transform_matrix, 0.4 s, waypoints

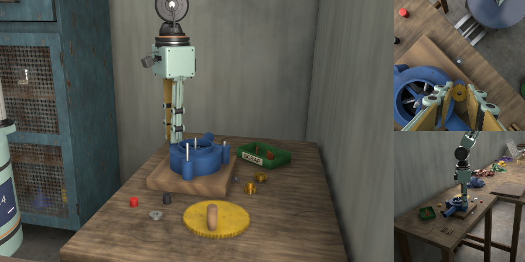R 598 172 106, 0 0 -100, -61 79 0, 28. Base. Camera 877 -734 407, -22 93 -30, 97 23 1
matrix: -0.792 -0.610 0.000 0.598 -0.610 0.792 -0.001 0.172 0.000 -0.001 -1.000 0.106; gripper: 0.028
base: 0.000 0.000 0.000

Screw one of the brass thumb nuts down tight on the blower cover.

matrix: -0.882 -0.471 0.000 0.599 -0.471 0.882 -0.001 0.172 0.000 -0.001 -1.000 0.106; gripper: 0.038
